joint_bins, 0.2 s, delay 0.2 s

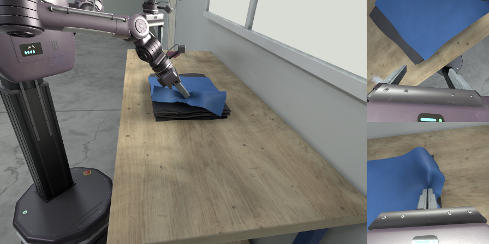R joints 104 -15 -105 64 -47 -5 130, 566 269 96, 47 44 -76, 69 -72 0, 2. L joints 26 137 -6 131 -77 48 122, 293 384 212, 0 -1 -100, 0 -100 1, 110. Torso joints 695. Camera 972 -378 442, -45 72 -52, 82 57 7

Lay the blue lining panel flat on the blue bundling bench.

127 151 122 143 145 123 118 12 129 128 127 128 128 128 127 255 128
